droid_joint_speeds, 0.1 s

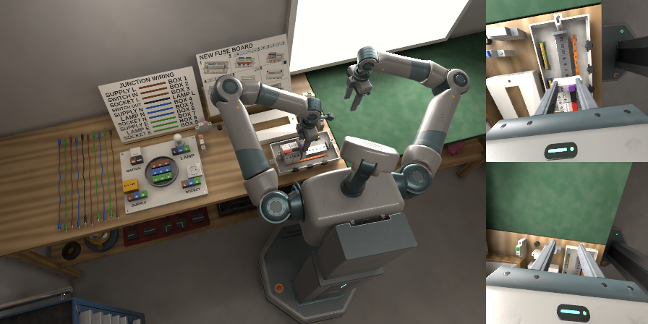R joints 100 44 -80 115 -76 103 -21, 524 -213 211, 0 0 -100, -100 -7 0, 56. L joints 111 16 -108 126 -80 69 19, 421 12 99, 0 0 -100, -100 -7 0, 44. Torso joints 617. Base. Camera -301 381 1408, 46 -6 -88, -18 -98 -3

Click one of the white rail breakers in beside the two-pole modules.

[0.00, 0.00, 0.00, 0.00, 0.00, 0.00, 0.00, 0.56, 0.00, 0.00, 0.00, 0.00, 0.00, 0.00, 0.00, 0.73, 0.000, 0.000, 0.000, 0.00]
